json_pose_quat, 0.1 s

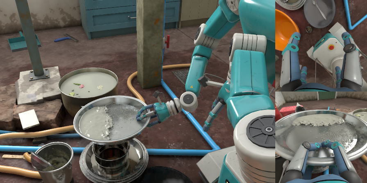R 426 -402 222, 91 -23 -35, -42 -59 -69, 3, tips 0 -7 121, 9 0 122, 0 10 121, -9 0 122. L 285 -54 442, 0 0 -100, 0 -100 0, 126, tips 0 73 123, 73 0 123, 0 -73 123, -73 0 123. Camera 692 385 895, -26 -80 -54, -95 32 -1
{"right": {"position": [0.426, -0.402, 0.222], "rotation": [0.164, -0.707, 0.420, -0.545], "gripper": 0.003, "thumb": [0.000, -0.007, 0.121], "index": [0.009, 0.000, 0.122], "middle": [0.000, 0.010, 0.121], "ring": [-0.009, 0.000, 0.122]}, "left": {"position": [0.285, -0.054, 0.442], "rotation": [0.001, 1.000, 0.000, -0.001], "gripper": 0.126, "thumb": [0.000, 0.073, 0.123], "index": [0.073, 0.000, 0.123], "middle": [0.000, -0.073, 0.123], "ring": [-0.073, 0.000, 0.123]}}

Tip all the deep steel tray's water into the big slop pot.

{"right": {"position": [0.438, -0.436, 0.231], "rotation": [0.158, -0.687, 0.439, -0.558], "gripper": 0.000, "thumb": [0.000, 0.015, 0.104], "index": [-0.023, 0.000, 0.092], "middle": [0.000, -0.022, 0.093], "ring": [0.025, 0.000, 0.092]}, "left": {"position": [0.284, -0.054, 0.442]}}
